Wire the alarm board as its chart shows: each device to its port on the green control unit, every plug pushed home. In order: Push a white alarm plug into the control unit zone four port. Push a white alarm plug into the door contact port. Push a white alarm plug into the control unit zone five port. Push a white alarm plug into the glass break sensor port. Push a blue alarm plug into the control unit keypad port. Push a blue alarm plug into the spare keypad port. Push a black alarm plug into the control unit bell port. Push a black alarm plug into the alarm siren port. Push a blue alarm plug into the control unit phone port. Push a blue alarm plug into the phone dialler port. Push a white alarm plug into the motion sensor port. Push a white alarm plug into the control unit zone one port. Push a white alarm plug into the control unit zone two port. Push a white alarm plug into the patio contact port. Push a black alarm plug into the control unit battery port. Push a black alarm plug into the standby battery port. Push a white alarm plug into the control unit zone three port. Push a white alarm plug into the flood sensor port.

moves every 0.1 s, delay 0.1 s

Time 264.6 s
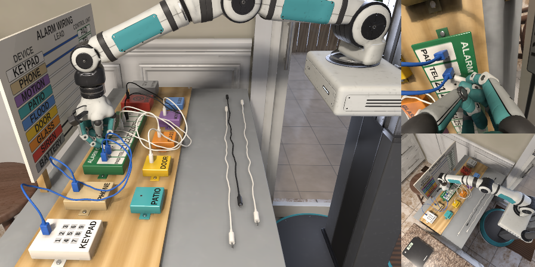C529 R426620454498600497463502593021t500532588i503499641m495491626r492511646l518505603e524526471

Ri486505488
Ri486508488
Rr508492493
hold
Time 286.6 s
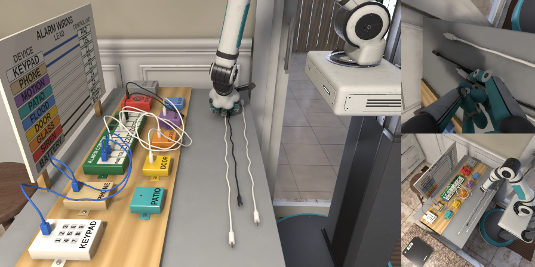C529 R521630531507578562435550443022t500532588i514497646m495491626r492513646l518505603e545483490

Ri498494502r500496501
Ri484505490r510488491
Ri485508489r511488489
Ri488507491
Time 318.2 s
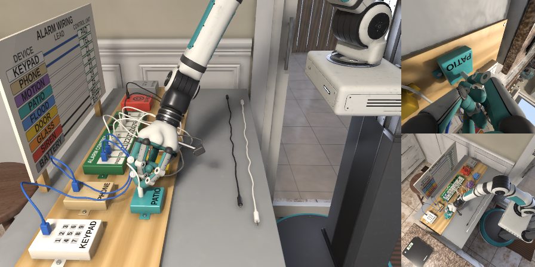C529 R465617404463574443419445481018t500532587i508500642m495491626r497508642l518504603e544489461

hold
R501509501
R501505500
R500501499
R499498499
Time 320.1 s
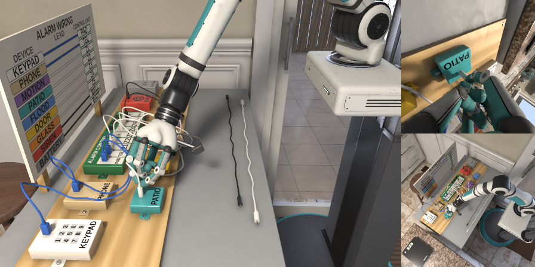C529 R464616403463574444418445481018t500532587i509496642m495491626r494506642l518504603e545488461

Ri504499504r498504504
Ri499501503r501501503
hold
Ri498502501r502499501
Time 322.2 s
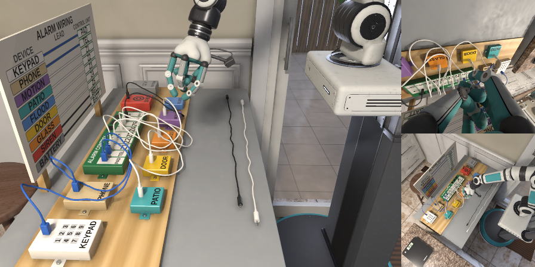C529 R487583458469590471423458452022t500532588i514495647m495491626r492511646l518504603e583459483

R524499557522498496500
R524499557522498496500
R524500558523498497500
R524500557524498497500
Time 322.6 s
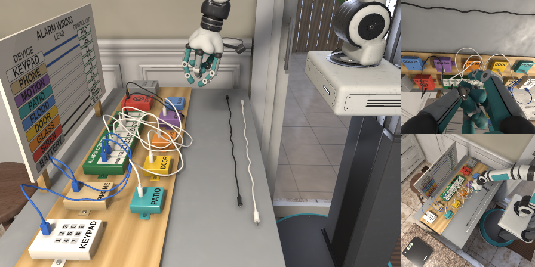C529 R497583483475597498424479439022t500532588i514495647m495491626r492511646l518504603e592457485

R524499557523498497500
R524500557523498497500
R524503557522499497500
R523508556520499496500
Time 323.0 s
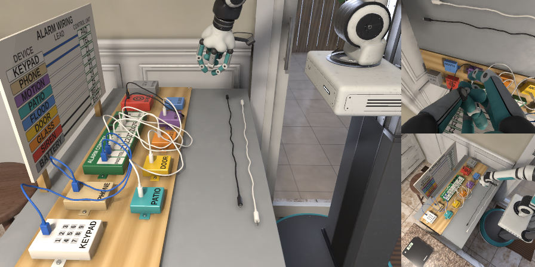C529 R509583512478592533426507433022t500532587i514495647m495491626r492511646l518504603e597456486

R521519553518499493500
R519531548516498490500
R516541541514496489500
R514547536511495488500
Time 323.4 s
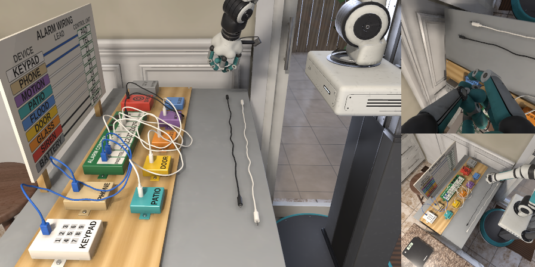C529 R518593534487583554431531435022t500532588i513495647m495491626r492511646l518504603e582460491

R514550534508496489500
R514550532505498491500
R511542527502500493500
R509531520501502495500
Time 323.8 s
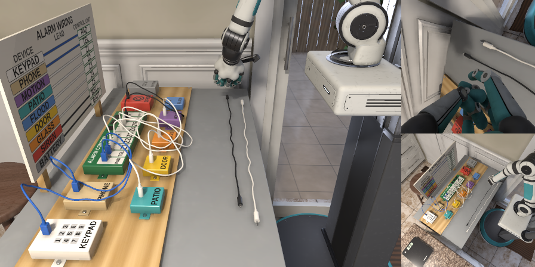C529 R523612547496579561439546436022t500532587i513495647m495491626r492511646l518504603e564469498

R506518512
R503507505500501499500
R501502502
hold
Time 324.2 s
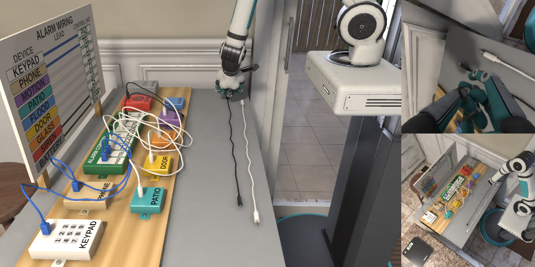C529 R525621553501579562440550437022t500532588i513495647m495491626r492511646l518504603e556476504

R501500500
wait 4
R501500500
hold
hold
hold
R501503503
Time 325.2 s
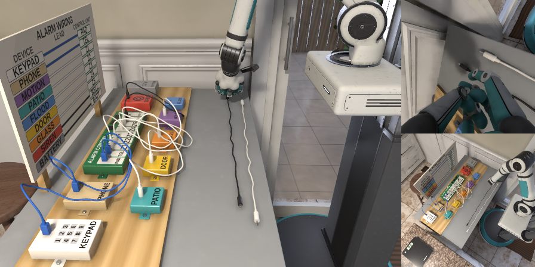C529 R525621553501579562440550437022t500532588i513495647m495491626r492511646l518504603e556476504

R501506506
R500510510
R500512512
R500511510
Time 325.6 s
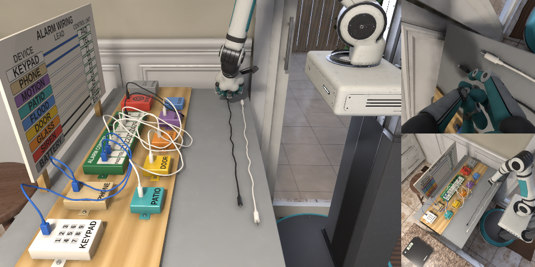C529 R525625556501579562440550437022t500532587i513495647m495491626r492511646l518504603e553479507

R501508507500501500500
R501506505
R501506504
R503506502
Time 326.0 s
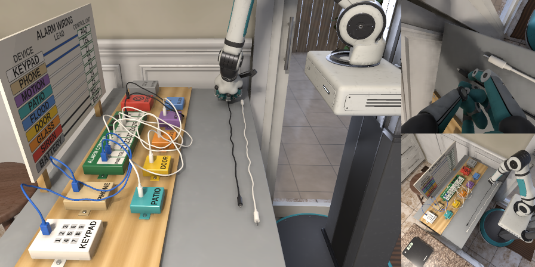C529 R525629560502579562440550438022t500532588i513495647m495491626r492511646l518504603e551482510

R503505501
hold
R502501500i502501501r501502501
Ri503502502r502503502
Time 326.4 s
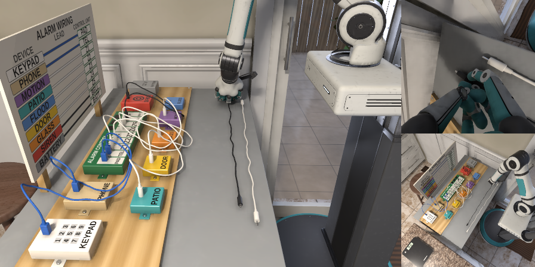C529 R526631560502579562440550438021t500532587i512495646m495491626r491510646l518504603e550483510

Ri505503503r503505502
Ri492506498r509494498
Ri484507490r512487490
Ri486506490r510489490
Ri492504493r506494493
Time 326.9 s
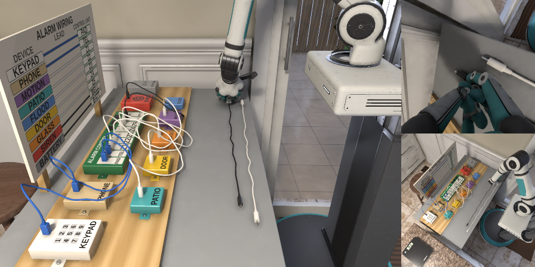C529 R526631560502579562440550438017t500532588i507497645m494491626r495505645l518504603e550483510

Ri494505495r507496495
Ri495505496r507497496
hold
hold
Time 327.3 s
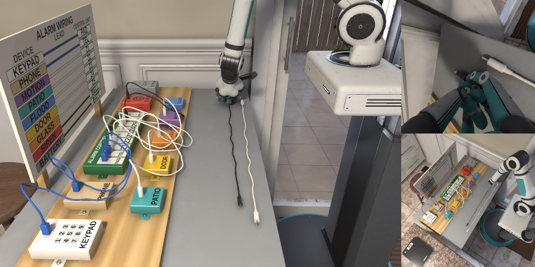C529 R526631560502579562440550438018t500532587i508497644m495491626r495506644l518504603e550483511

hold
hold
Ri485505489r510487489
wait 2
Ri487507490r510491490
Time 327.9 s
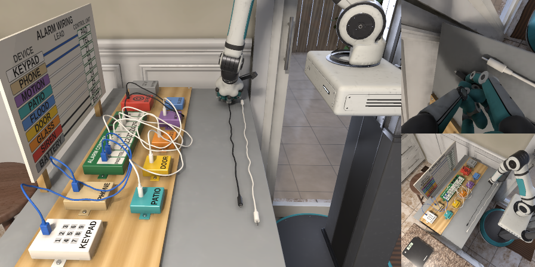C529 R526631560502579562440550438017t500532588i506496643m494491626r494504643l518504603e550483511

Ri488508491r511492491
hold
hold
hold
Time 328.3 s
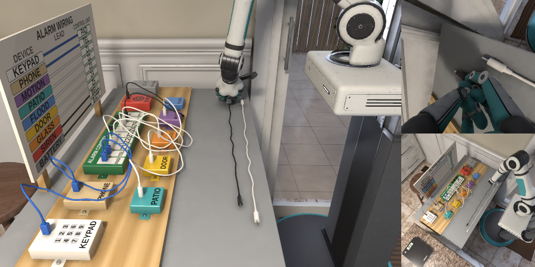C529 R526631560502579562440550438017t500532587i506495643m494491626r494504643l518504603e550483511

hold
R501487496501499502500
R499473491501498503500
R491459487502501503500
R483451484502504504500
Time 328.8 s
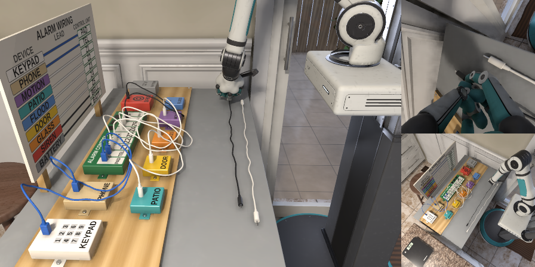C529 R525625558499578562439549437017t500532588i506496643m494491626r494504643l518504603e554479508

R475448483501507504500
R471450484498510504500
R469451486493513505500
R469453486488514507500
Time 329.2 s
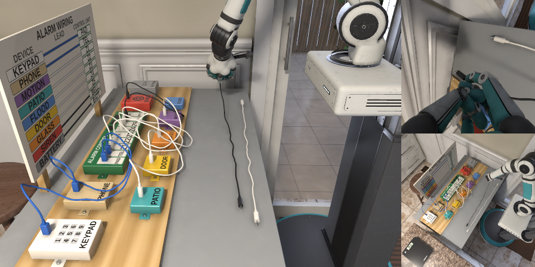C529 R515603551501578563431546444017t500532587i506496643m494491626r495504643l518504603e566468497

R466459484484514507500
R461467483480513506500
R457479482476510506500
R455488481473508506500
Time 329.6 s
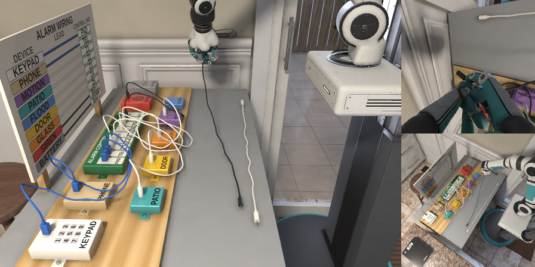C529 R500586543504590543416527452017t500532588i506496643m494491626r495504643l518504603e573464495

R455494481471506507500
R454498480470504509500
R454500480469503511500
R454501480468502514500
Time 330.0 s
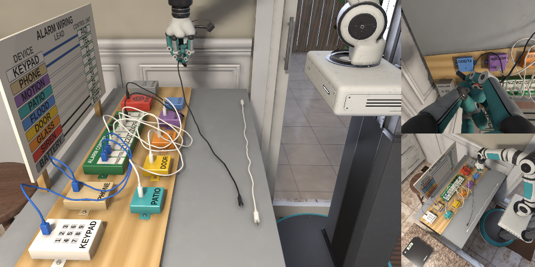C529 R477583531495600497410494456016t500532587i506496643m494491626r495504643l518504603e563471503

R453502480468501516500
R452504480469500518500
R453513479471500518500
R456525480472501518500
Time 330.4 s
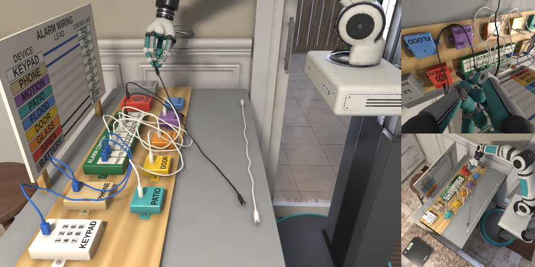C529 R458583521476588458415460466017t500532588i506496643m494491626r495504643l518505603e555479510

R465541485474504516500
R475551490478506512500
R484547493485504507500
R491536495492502504500
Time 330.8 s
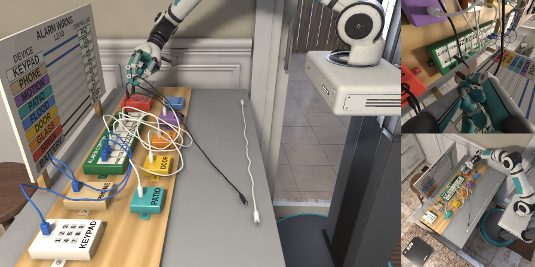C529 R441598513458560432425434489017t500532588i506496643m494491626r495504643l518504603e541499519

R496521497
R499510499
hold
R501501500
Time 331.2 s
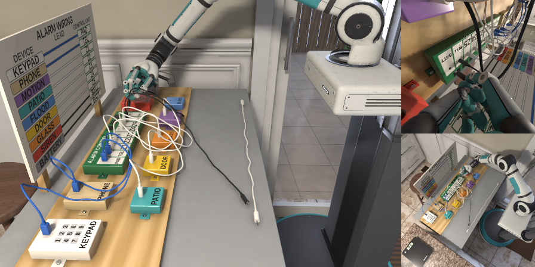C529 R438609511455553429427431495017t500532588i506496643m494491626r495504643l518504603e536509521

hold
hold
R500501499502500497500
R499502498504500493500
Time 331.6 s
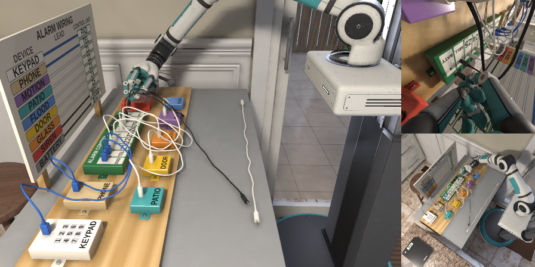C529 R438609511455554429427432495017t500532588i506496643m494491626r495504643l518504603e536509521

R498501498505500492500
R498501499505500492500
R499501499504500495500
R500500499502500498500
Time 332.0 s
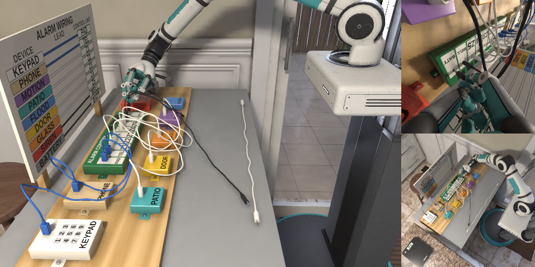C529 R437611511461563433420441490017t500532587i506496643m494491626r495504643l518504603e535509519

hold
hold
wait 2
R502498500
R503498501
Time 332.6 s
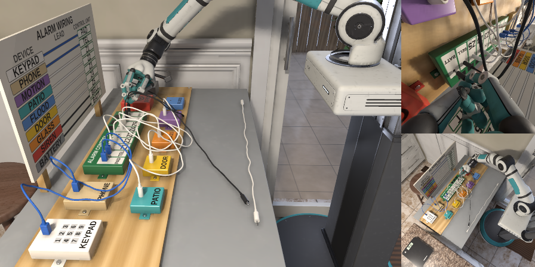C529 R437611511462565434419442490017t500532588i506496643m494491626r495504643l518504603e535509519

R502499501
R501500500
R500501499
R500502499
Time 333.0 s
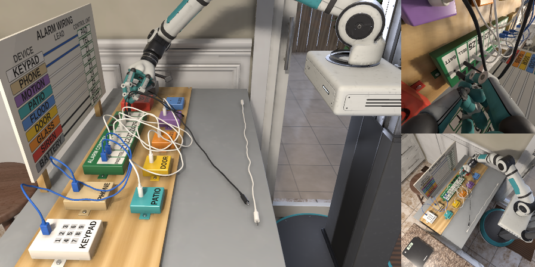C529 R437611511462565434419442490017t500532588i506496643m494491626r495504643l518504603e535509519

R501503500501500499500
R501502500502499498500
R501502499504499496500
R500503499505499495500
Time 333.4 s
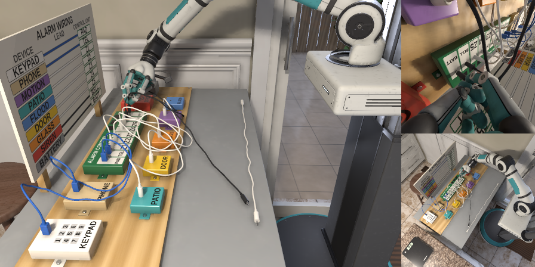C529 R437612511463566434418443489017t500532588i506496643m494491626r495504643l518504603e535509519

R500503499506500496500
R501503499506500496500
hold
R501503500502500499500
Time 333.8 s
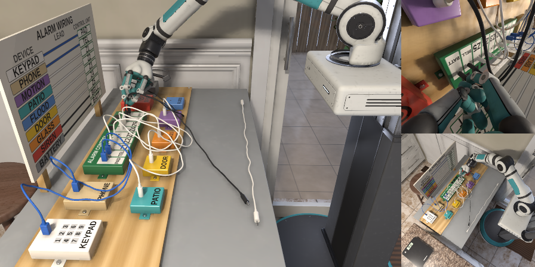C529 R437613511468573440415450484016t500532587i507498644m494491626r496505643l518504603e534508516

R501502500
hold
hold
R502505499
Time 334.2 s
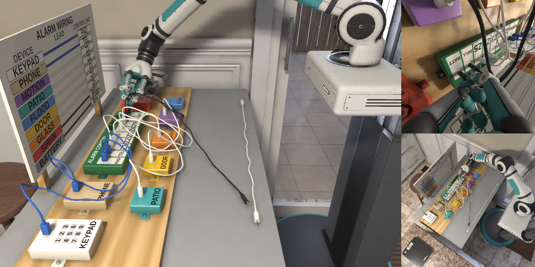C529 R437613511469574441415451483017t500532588i507498644m494491626r497505643l518504603e534508516

R502507499
R502510500
R502512500
R503512500
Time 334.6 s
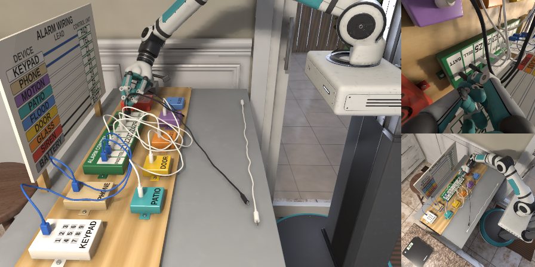C529 R437614511468574441415450483017t500532587i508499644m494491626r499508643l518504603e534509516

R503513499r504487492
R503513498r504486492
R503513498
hold
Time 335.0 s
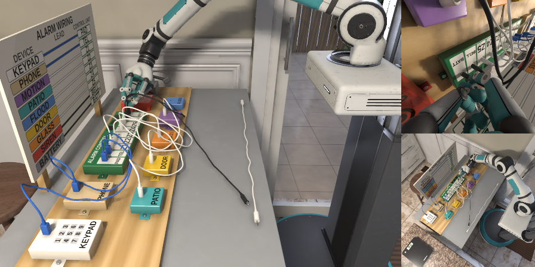C529 R437615511468574440415450483019t500532588i511501645m494491626r502510643l518504603e534510517

R502512497
R501508496
R501504496
R500501496
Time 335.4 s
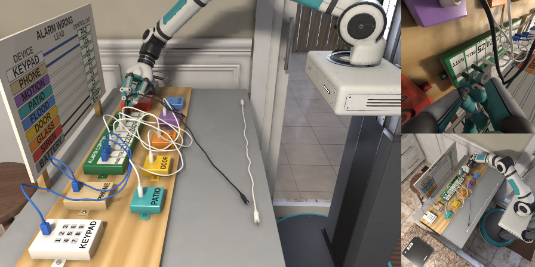C529 R437615511468574440415450483018t500532587i510499645m494491626r502509643l518504603e534510517

R500499497
hold
R502501498i486507490
Rr507490492
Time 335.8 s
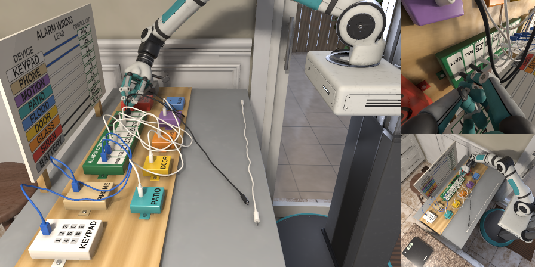C529 R437614511469574441415450483016t500532588i508497644m494491626r499506643l518504603e534509516

hold
Ri503500499r496505501
Ri508497501r495507501
Ri508497500
Ri508497500r495506500
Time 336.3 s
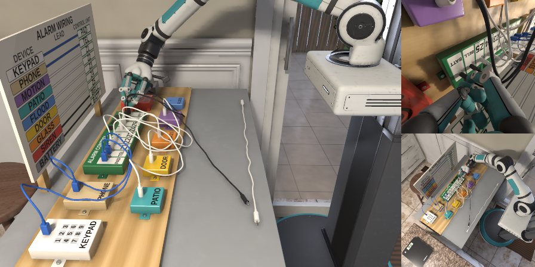C529 R437615510469574441415451483018t500532587i510496643m494491626r497509643l518504603e534509516

Ri504499501r494506503
Ri501500502r496502503
Rr498500503
Ri499501501r500498501
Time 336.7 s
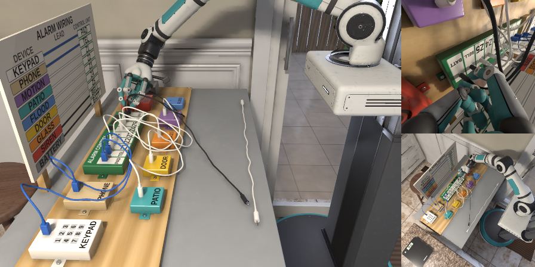C529 R437615510469575441415451483025t500532588i517494645m494491626r490515646l518504603e534509516

Ri499501501
hold
Rr500499500
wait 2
R501498501498500503500
R501498501496500507500
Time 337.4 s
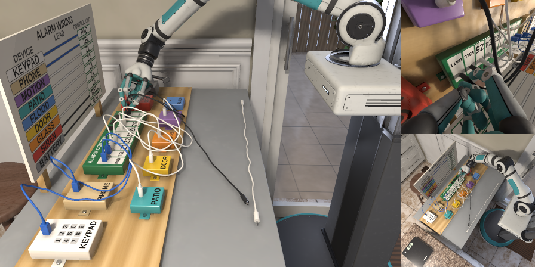C529 R437615510469574441415451483023t500532587i516495647m494491626r490513646l518504603e534509516

R502499501495500509500
R502499501495500509500
R501499501497500506500
hold
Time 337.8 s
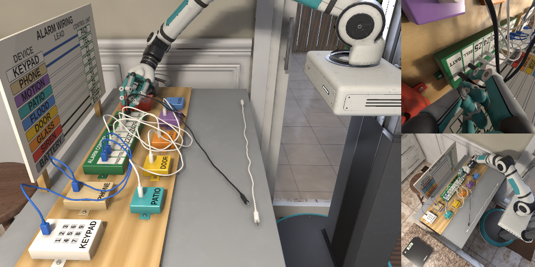C529 R437614510461566436421440486023t500532588i516495647m494491626r490513646l518504603e535509518

R501499500499500501500
hold
hold
hold
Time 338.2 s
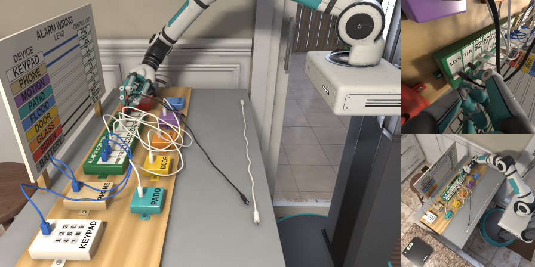C529 R437614511459564435422438488023t500532587i516495647m494491626r490513646l518504603e535510519

Ri486505493r509488493
Ri484505490r510486490
Ri484505490r510487490
Ri485505488r509488488
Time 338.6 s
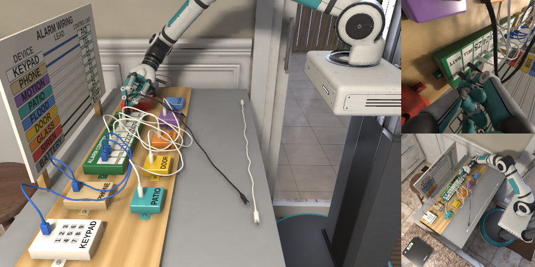C529 R437614511459564435423438488017t500532588i507497642m494491626r495505642l518504603e535510519

Ri486506488r510488488
hold
Ri486507489r511489489
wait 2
R502504501
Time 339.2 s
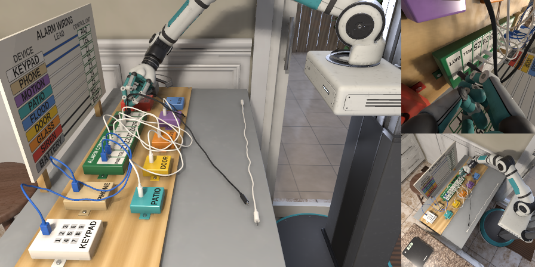C529 R437614511459564435423438488017t500532588i506496642m494491626r495504642l518504603e535510519

R503507502
R504509502
R503510501
R502511500
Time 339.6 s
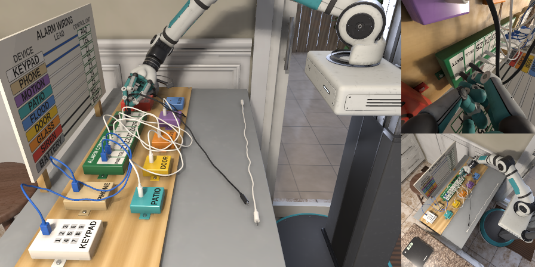C529 R437615512459564435423437488018t500532588i508500642m494491626r497508642l518504603e535510519

R502511499i483503488r508485488
R502509499
R502511499
Rr508485488
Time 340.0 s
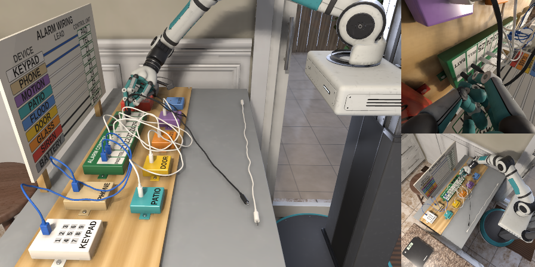C529 R438617512458563435423437488018t500532587i509501643m494491626r498509643l518504603e534512520

R502509499
R501505498
R500501497
R500498497
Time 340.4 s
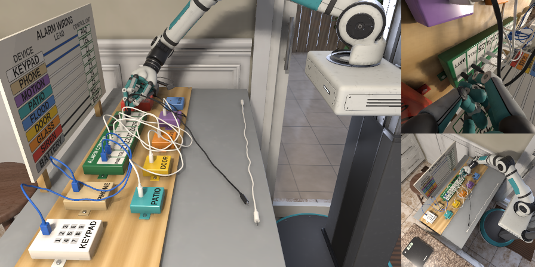C529 R438616512459563435423437488018t500532588i509500642m494491626r497508642l518504603e534512520

R500496498
hold
R501498500i486507489r511489489
Rr512490489
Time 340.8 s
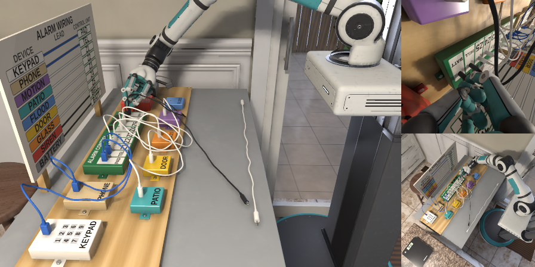C529 R437615511459564435422438488017t500532587i506496642m494491626r495504642l518504603e535510519

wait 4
R501498501
hold
hold
Ri504499500r498504500
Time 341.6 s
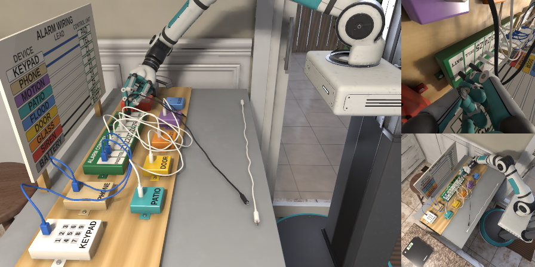C529 R437615511459564435422438487017t500532587i506496642m494491626r495504642l518504603e535510519

Ri508497501r495507501
Rr495507501
Ri510497504r494508504
Ri504500504r498503504
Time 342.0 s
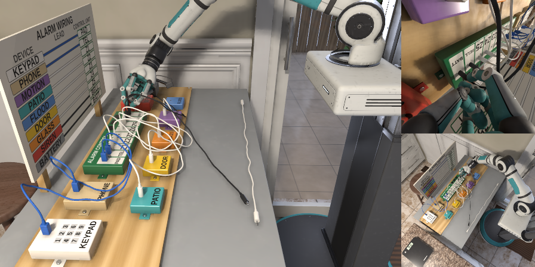C529 R437615511459564435423438488022t500532588i513494643m494491626r491510642l518504603e535510519

Ri500502503r502500503
hold
Rr502499501
hold
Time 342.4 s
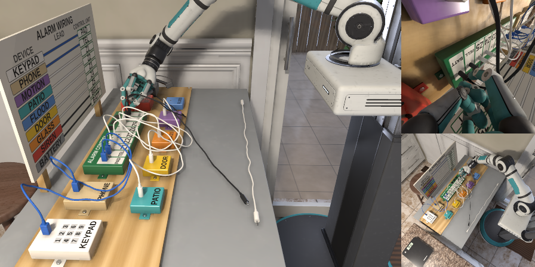C529 R437615511459564435422438488022t500532588i514495646m494491626r491512646l518504603e535510519

hold
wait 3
R509490505500502499500
R516478507499505497500
R522462495496509493500
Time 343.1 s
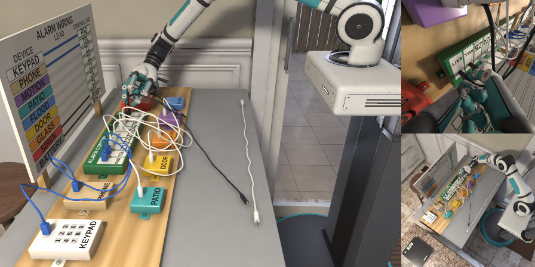C529 R440611513458565436421440491022t500532588i514495646m494491626r491512647l518504603e538505519

R526450480492513487500
R528447470490516483500
R529451465489517481500
R533463458488518478500
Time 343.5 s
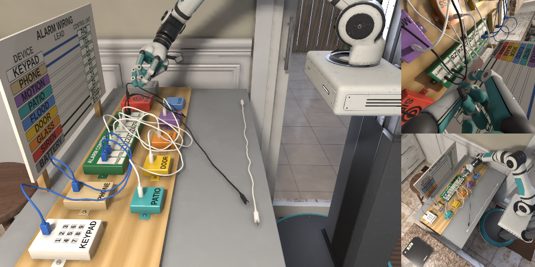C529 R450592504458566437411456514022t500532587i514495646m494491626r491512647l518504603e547488513

R538475453487519475500
R540487451487520474500
R540495451487520472500
R540499451487520471500
